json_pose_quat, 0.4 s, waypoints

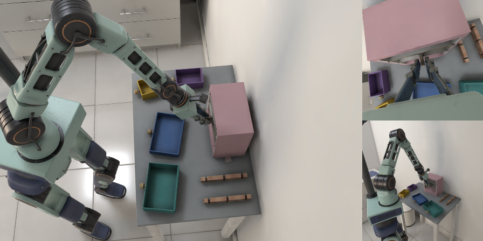R 502 287 938, 46 18 -87, 36 -93 0, 18. Base. Camera 591 -282 2073, -13 42 -90, 96 28 -1
{"arm": {"position": [0.502, 0.287, 0.938], "rotation": [0.048, -0.950, -0.178, -0.250], "gripper": 0.018}, "base": [0.000, 0.000, 0.000]}

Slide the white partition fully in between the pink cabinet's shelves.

{"arm": {"position": [0.470, 0.275, 0.922], "rotation": [0.061, -0.929, -0.175, -0.320], "gripper": 0.017}}
